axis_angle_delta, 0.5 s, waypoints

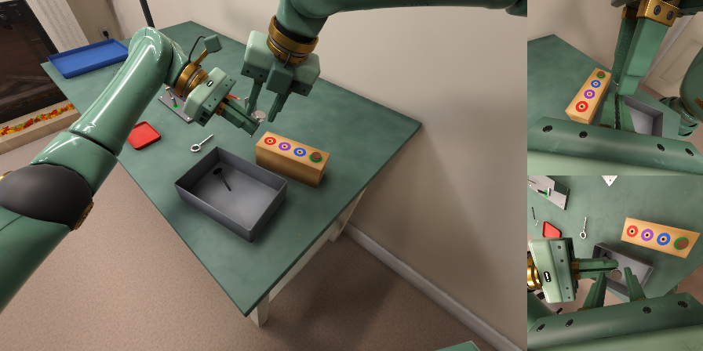R 552 -86 204, 17 28 -94, -22 -92 -32, 32. L 563 -67 164, -42 -73 -53, -87 50 0, 4. Camera 187 -15 464, 63 -13 -77, -20 -98 0

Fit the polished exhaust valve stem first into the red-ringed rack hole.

right position: 0.1 0.1 -0.2; rotation: 0.41 -0.91 0.09 0.1; gripper: 0.0
left position: 0.0 0.0 0.0; gripper: 0.0
